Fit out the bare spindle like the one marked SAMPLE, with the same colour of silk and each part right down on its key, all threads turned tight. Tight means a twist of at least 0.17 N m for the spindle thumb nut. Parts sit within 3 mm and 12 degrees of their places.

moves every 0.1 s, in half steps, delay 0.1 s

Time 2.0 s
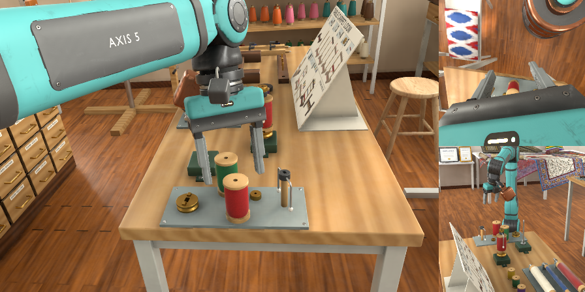C530 R496583369507596473403500476072

R439562586490476498500
R439564588491476496500
R439562588491476496500
R439562588493476497500
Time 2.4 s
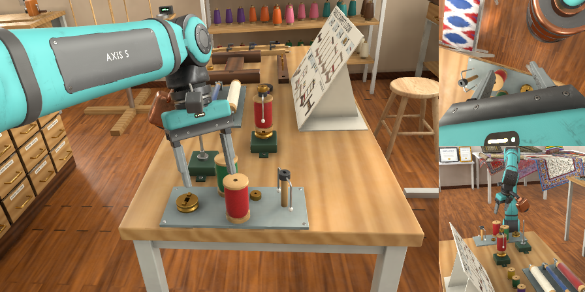C530 R485595384514594468408500461072

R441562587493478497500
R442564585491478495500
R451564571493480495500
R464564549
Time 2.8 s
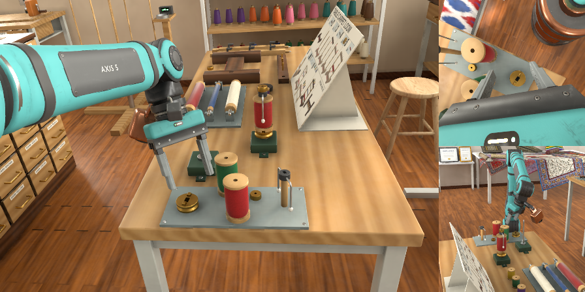C530 R475606400521591465414500449072

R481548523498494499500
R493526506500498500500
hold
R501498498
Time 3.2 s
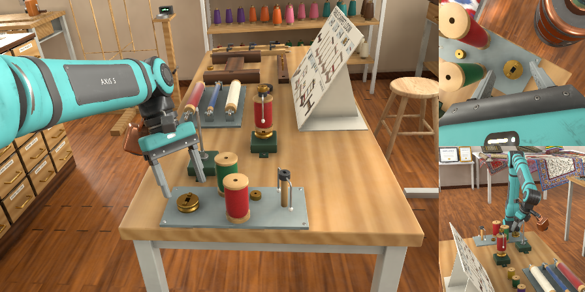C530 R472614405524590464417500445072

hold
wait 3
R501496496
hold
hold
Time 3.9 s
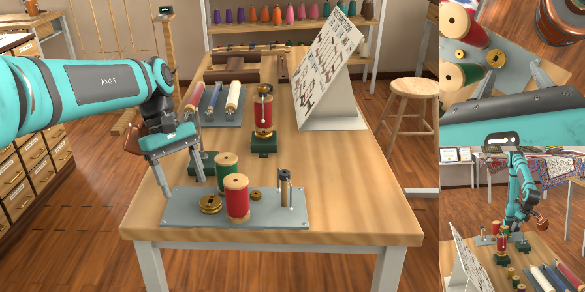C530 R472614405523591465417500445072

R499496497
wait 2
R503496497502490501500
R508496497502478501500
R512496496503466503500
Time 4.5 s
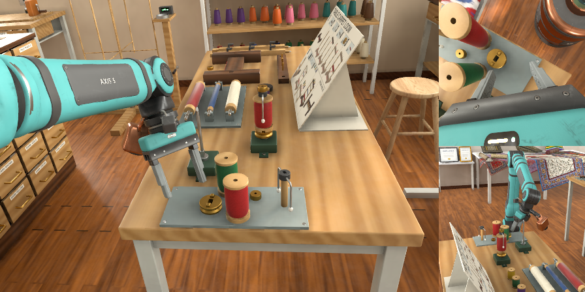C530 R472614404524591465417500444072

R515496495503460503500
R517498496503458503500
R517498496503456503500
R517496496503456503500
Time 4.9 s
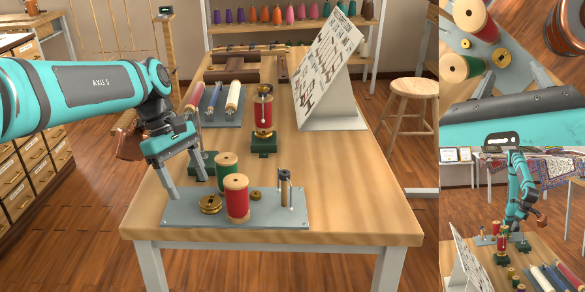C530 R475614404530592474434500425072

R515496495503456503500
R515496495503456503500
R514496497503456503500
R515496495502456505500
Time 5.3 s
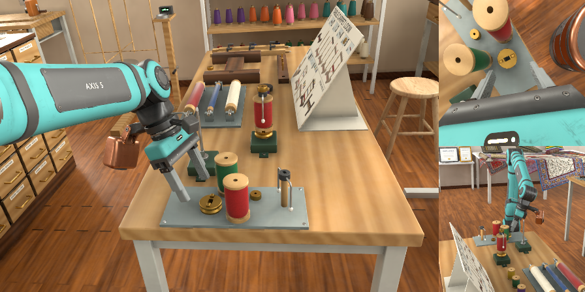C530 R477613403533593483454500411072

R514496497502456505500
R514496497502456505500
R512496496502456505500
R513496494500456504500
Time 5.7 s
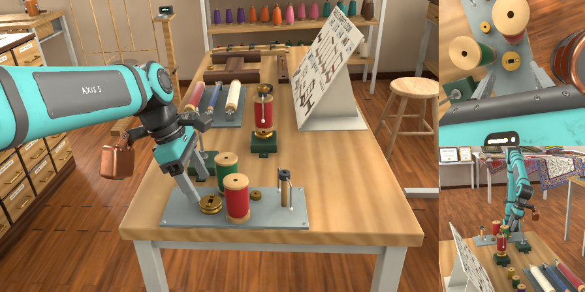C530 R480613403534594493480500402072

R513500494500456504500
R510518495500462504500
R508540497500470504500
R505554498499482502500
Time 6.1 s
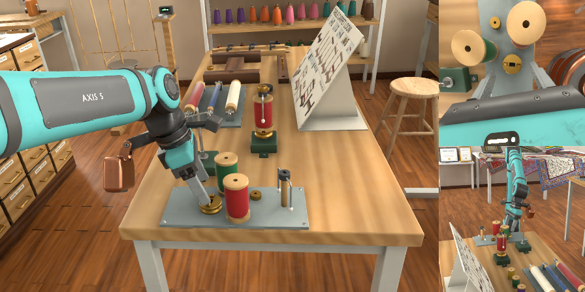C530 R482614402532595502507500400072

R503556499
R499538497
R499520497
hold
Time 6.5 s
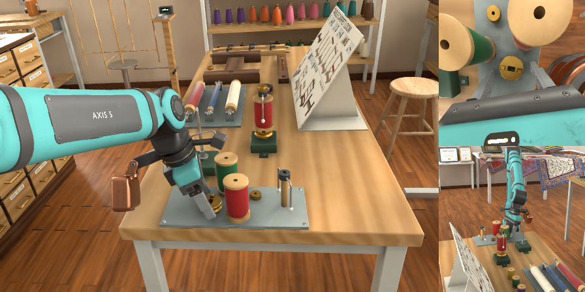C530 R483624402530595504515499401072

hold
hold
R498498499500500500460
R498498499500500500460
R499498497500500500460
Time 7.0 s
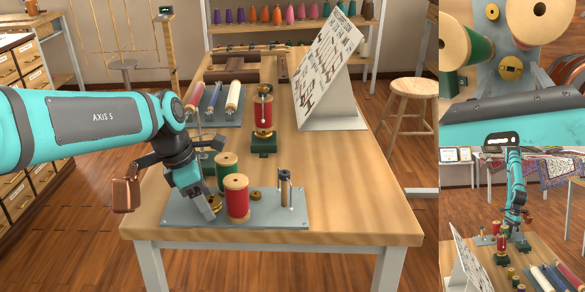C530 R483624402530595504515500401066

R501498498502500501460
R501498498502500501490
R501498498500500500490
R501498498500500500490
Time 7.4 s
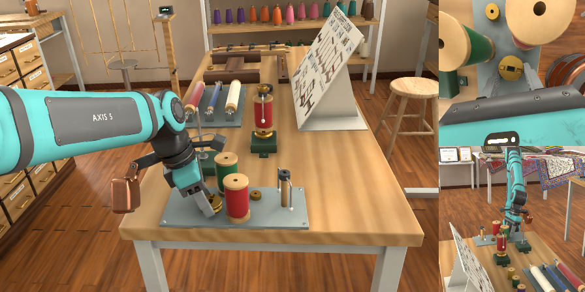C530 R483624402530595504515500401047

hold
hold
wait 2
R498470499
R498440499
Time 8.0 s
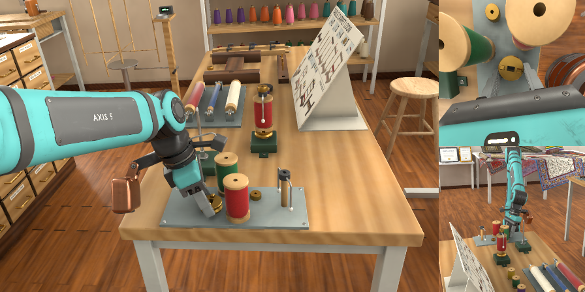C530 R483624402530595504515500401047

R498404499
R498386499
R499378508
R497378520501498498500
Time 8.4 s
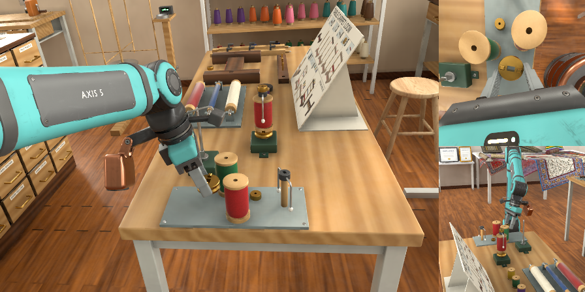C530 R482611402530595505515500401047

R496384539501496498500
R492394559501494498500
R491412580500494500500
R489430596500492500500
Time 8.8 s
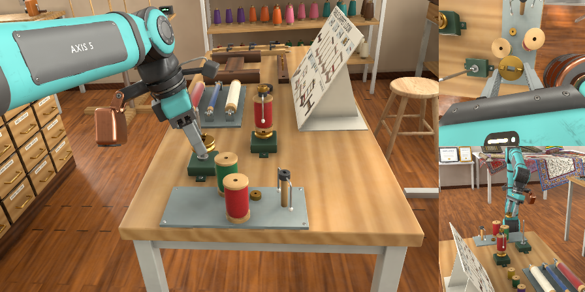C530 R481589410530595505517500402047

R487448606500490500500
R485458612501490498500
R486466615501490498500
R486472610501490498500
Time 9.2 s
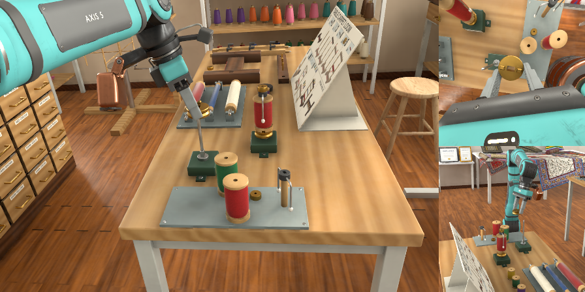C530 R479580429530595506523500403047

R489494586
R493516557502494501500
R496520526
hold
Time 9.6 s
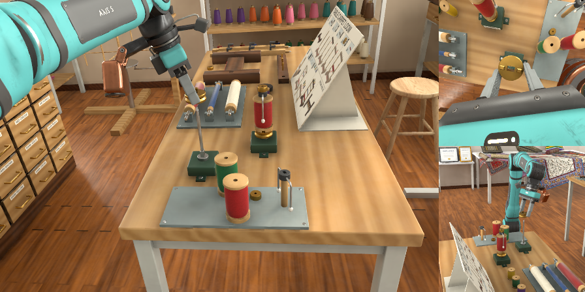C530 R477580444529595508527500404047

hold
hold
hold
R501508498
R501520498501500498500
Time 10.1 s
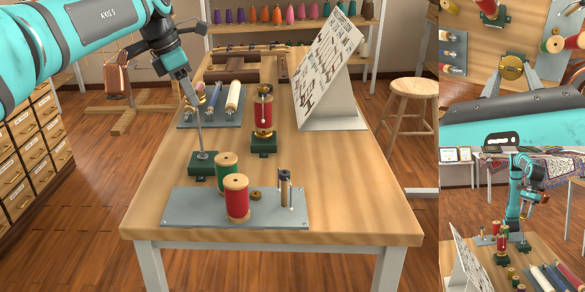C530 R477581445529595508527500404047

R501530498
R500534496
R499534497
R499532497
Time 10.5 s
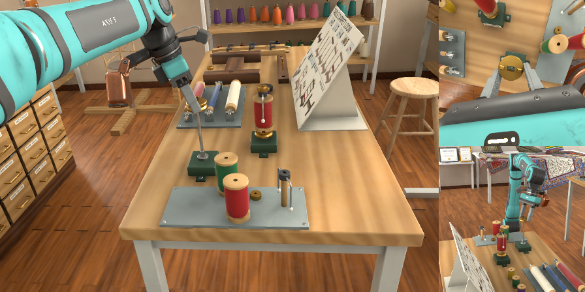C530 R477586445530595509527500404047

R499520497
hold
hold
R501496498
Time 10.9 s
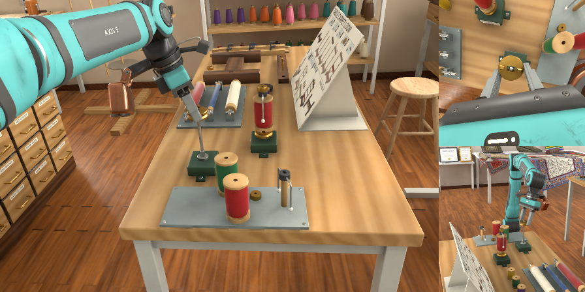C530 R477591445530595509527500404047

hold
R501500498
R499520497
R499542497
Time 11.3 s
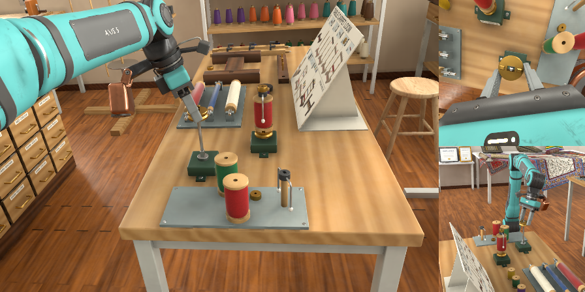C530 R477591445530595509527500404047

R499568497
R501580498
R501580498
R499568497
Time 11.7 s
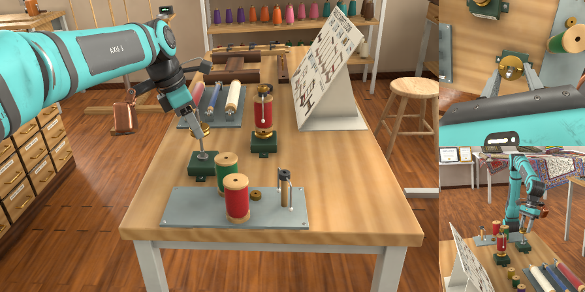C530 R477604445530595508527500404047

R499550497
R499534497500500500500
R500524496
R501520498
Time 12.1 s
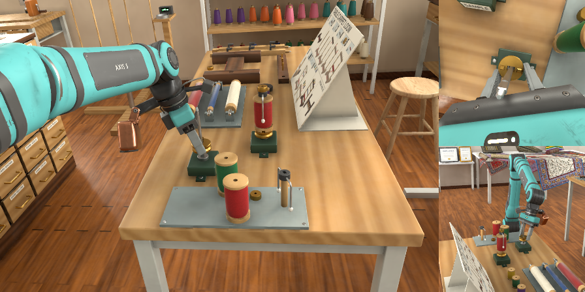C530 R477613445530595508527500404047

R501522498
R501520498
R501512498
hold
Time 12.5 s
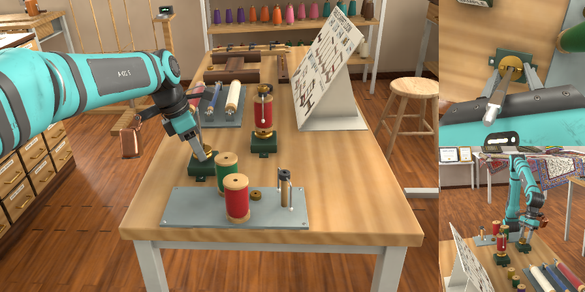C530 R477617445530595508527500404047

hold
R499502497500500500519
hold
hold
hold
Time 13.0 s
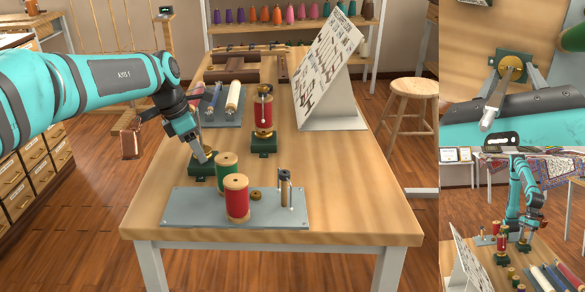C530 R477618445530595508527500404066

R501496498
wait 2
R500464500
R500430500
R499390497
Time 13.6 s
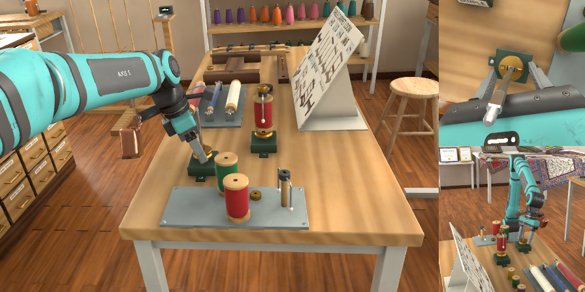C530 R477617445530595508527500404066

R500374496
R500362496
R503362493499500502497
R509370476497502507500
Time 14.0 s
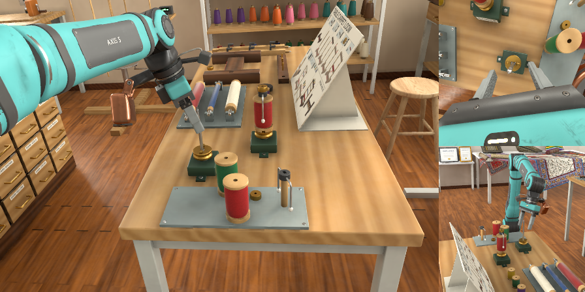C530 R477593444530595508527500404066

R519388451496504516500
R531430418493504525500
R541474393492504533500
R546516380491506535500
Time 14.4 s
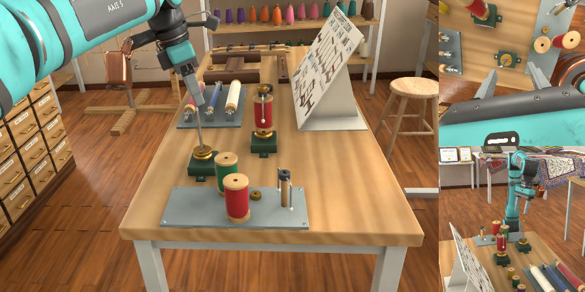C530 R481576435519598505526500403063

R544538380490506537500
R543550382490506537500
R542554383492506538500
R542554383492506538500
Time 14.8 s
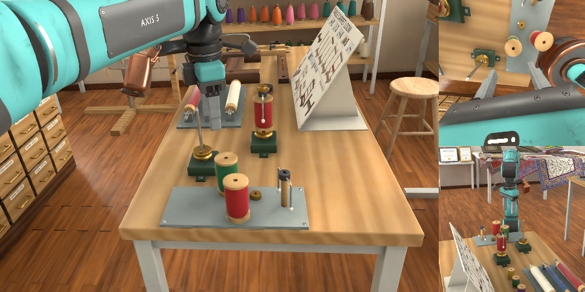C530 R489583414497600499523500403063

R541554387493506536500
R531558413494506528500
R519558443495504518500
R506540472
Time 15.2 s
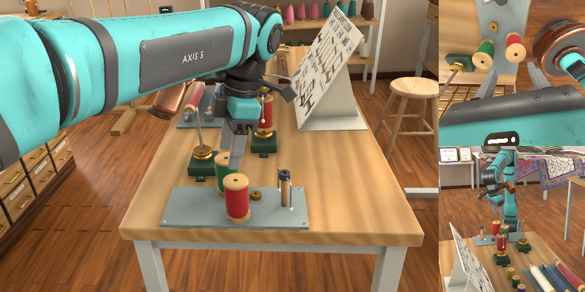C530 R495592398478598496520501402063

hold
R500502496
hold
R498498499
hold
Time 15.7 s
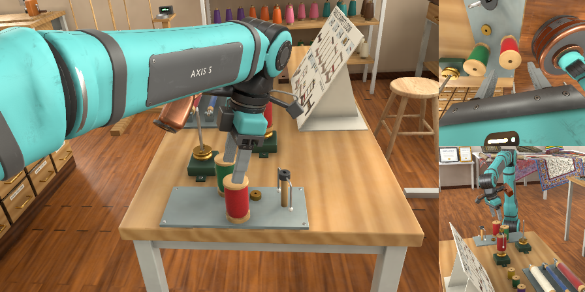C530 R497598394475597495519500402063

R498498499
R498498499
hold
R496498500
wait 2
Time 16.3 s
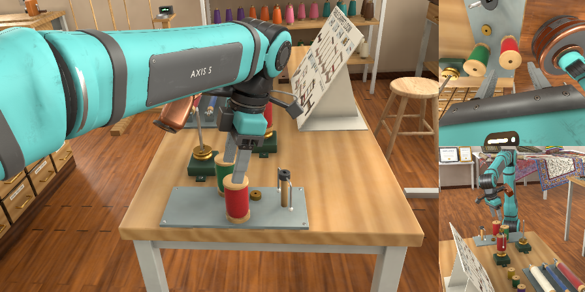C530 R496598394475597495519500402063

hold
R499520497
R499544497
R498558499
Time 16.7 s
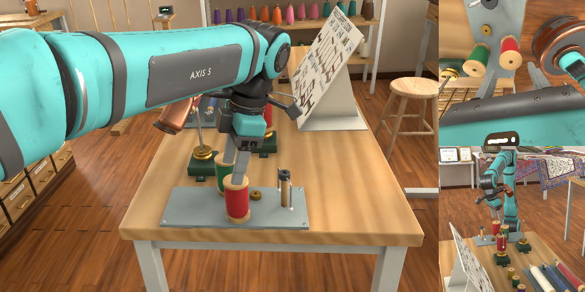C530 R496598395475597495519500402063

R498554499
R498536499
R499520497
hold
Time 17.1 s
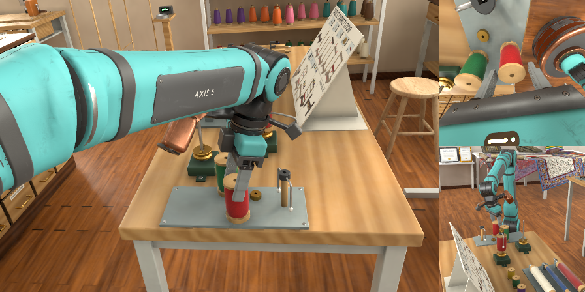C530 R496609395475597495519500402063

hold
hold
R498498499500500500460
R498498499500500500460
R498498499500500500460
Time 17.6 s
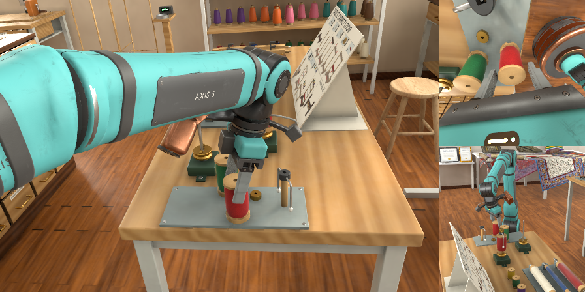C530 R496609394475597495519500402063

R498498499500500500490
R498496499500500500490
R498496499500500500490
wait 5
R499468497
R498436499
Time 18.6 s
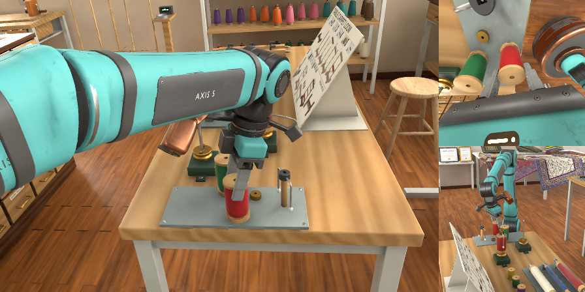C530 R496609395475597495519500402048

R497400503500502500500
R492384510500506500500
R488378525500514500500
R482382540500522500500
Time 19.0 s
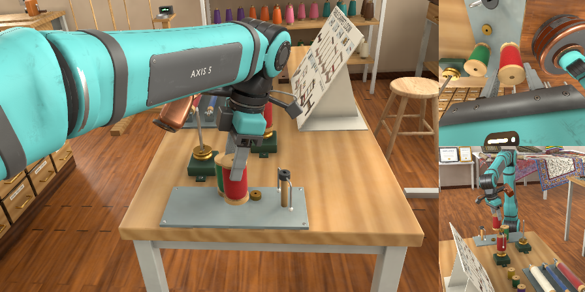C530 R496598395475597495518500402048

R475400559500532500500
R471422570500538500500
R468444578500542500500
R467458582502544501500
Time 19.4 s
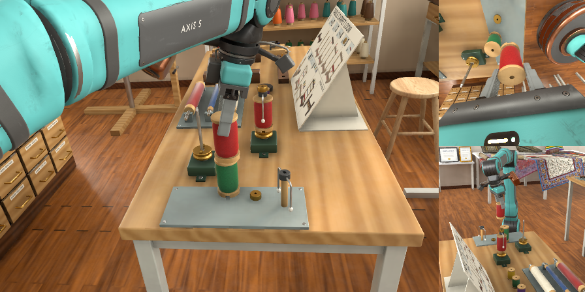C530 R493577404475597499500499400048

R467466582502544501500
R469470580502544501500
R469470580502544501500
R469468580502544501500
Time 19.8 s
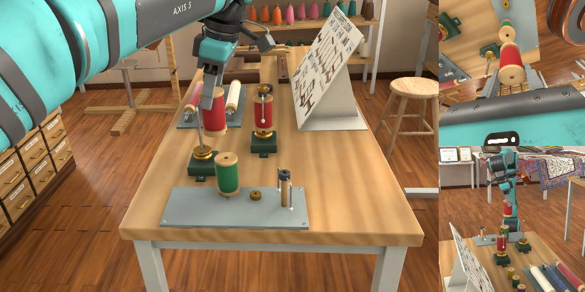C530 R487571419475597506473499404048

R469468580503544499500
R470468579503544499500
R470470579502544501500
R471474577502542501500
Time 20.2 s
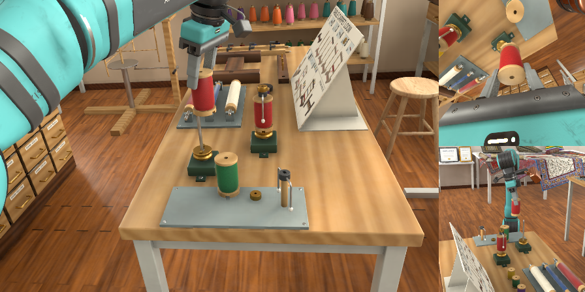C530 R482565433478597513448499414048

R477496562502534501500
R484518541501524498500
R491520518
hold
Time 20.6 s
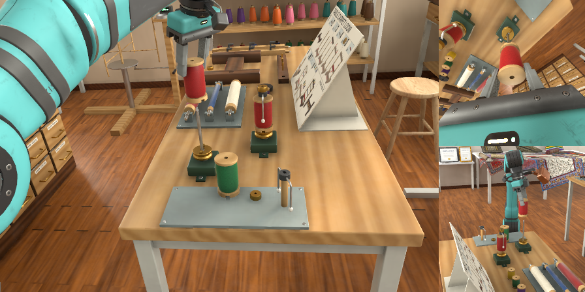C530 R478564445481597517431499428048

R498500499
hold
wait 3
R501498496
hold
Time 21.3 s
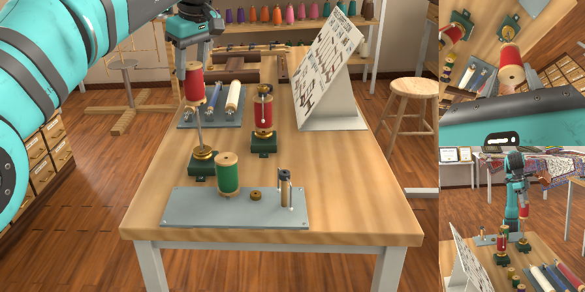C530 R477566446482597518429500429048

hold
hold
R499506497
R499516497
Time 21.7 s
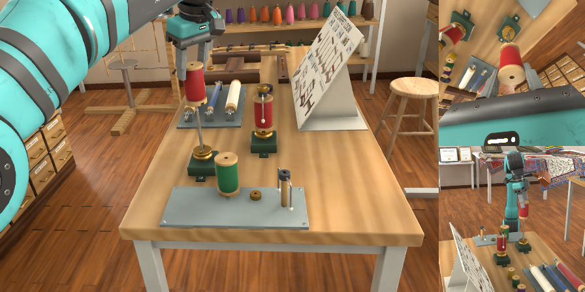C530 R478566446482597518429500429048

R499524497
R499526497
R499522497502502501500
R499518497502504501500
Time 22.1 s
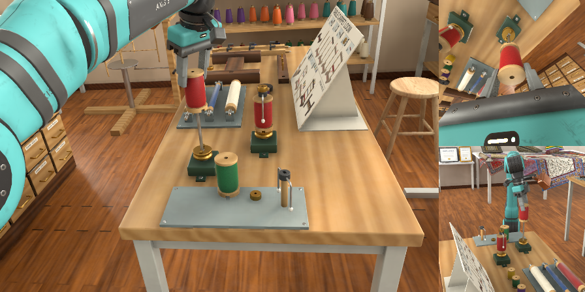C530 R478570446482597518429500429048

R501514498500510500500
R501512498500518500500
R500512500500526500500
R501512498500534500500
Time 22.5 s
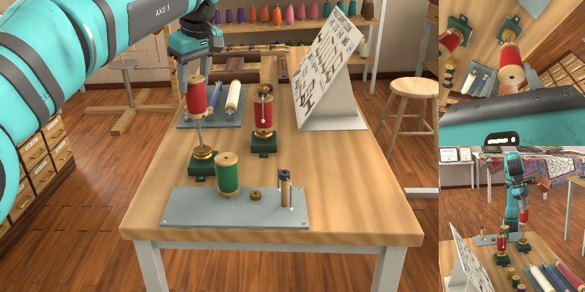C530 R478574446483597519426500433048

R501510498500540500500
R501506498500542500500
R500504500500544500500
R501502498501544498500
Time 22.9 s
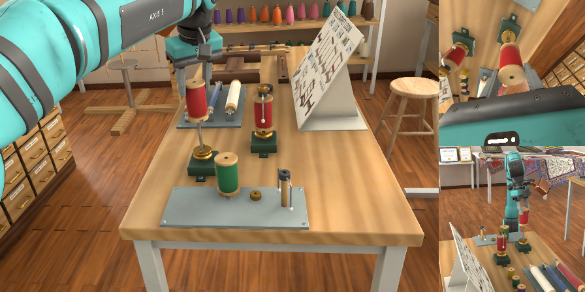C530 R478576446487597522412499452048

R501502498501544498500
R501502498503544499500
R501502498502540501500
R501504498500536500500
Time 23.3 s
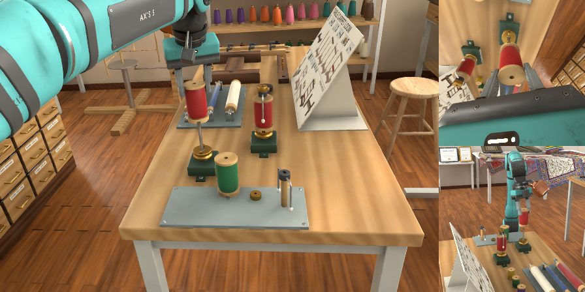C530 R478577446495597526402500481048

R501502498500528500500
R501500498500520500500
R499498497
hold
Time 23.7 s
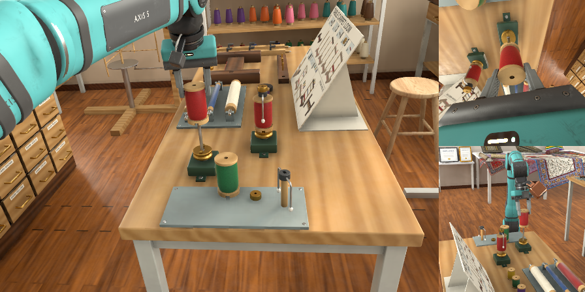C530 R478578446499597526400499497048

hold
hold
R501522498
R501548498500502500500
R501574498
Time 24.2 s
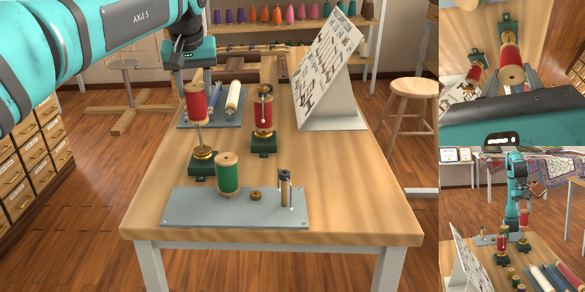C530 R478579446499597526400500498048

R499580497
R499568497
R499550497
R499534497
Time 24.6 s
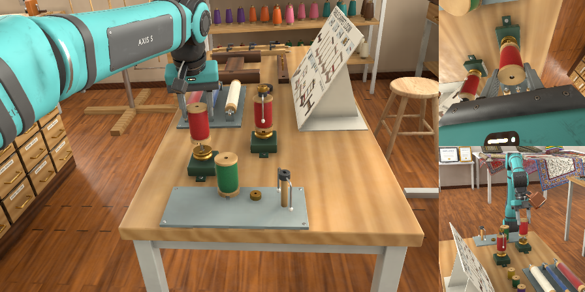C530 R478592446499597526400500499048

R499524497
R499514497
hold
hold
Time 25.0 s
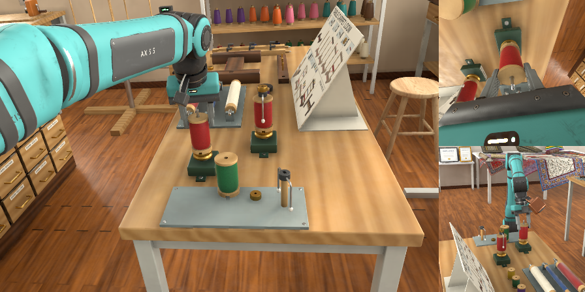C530 R478598446499597526400500499048

R501502498500500500520
hold
hold
R498496499
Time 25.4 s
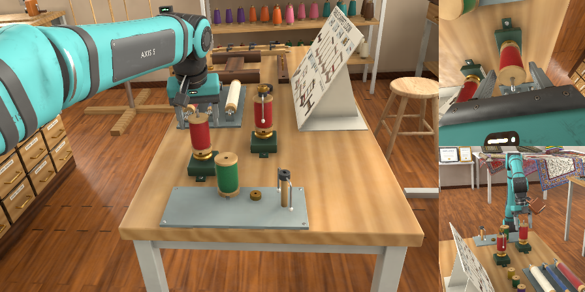C530 R479598446499597526400500499068

hold
hold
hold
R501468498
R502440494
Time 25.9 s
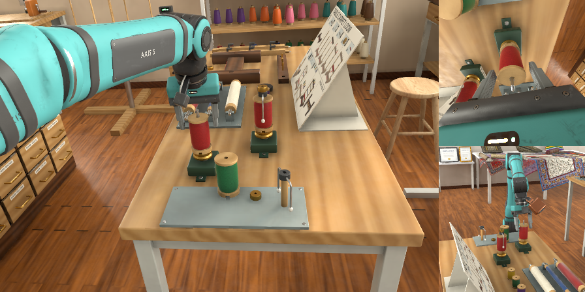C530 R478598446499597526400500499068

R513412482498498499500
R531410465494496500500
R554438442490492498500
R572476423487492499478
